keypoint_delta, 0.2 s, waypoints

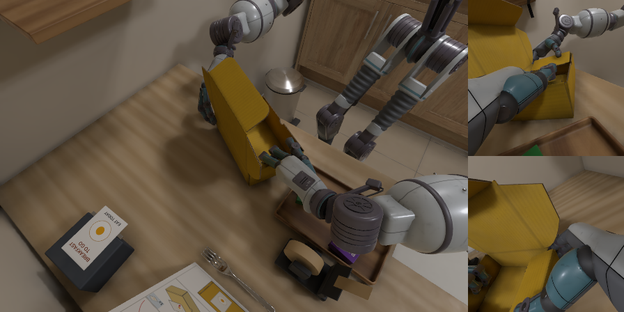R -14 544 532, 49 53 -69, -86 17 -48, 107, tips 42 -6 152, 30 121 155, 6 121 155. L 139 590 325, -8 89 45, 71 37 -60, 0, tips 84 -118 98, 33 -97 128, 7 -101 136. Base. Camera 1381, 0 84 55, 100 0 0

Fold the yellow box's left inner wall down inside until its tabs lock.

R498507504487507496514497507t479504501i500498500m500498500 L507510494486500498486499497t500500500i500502498m499510496 B500500500
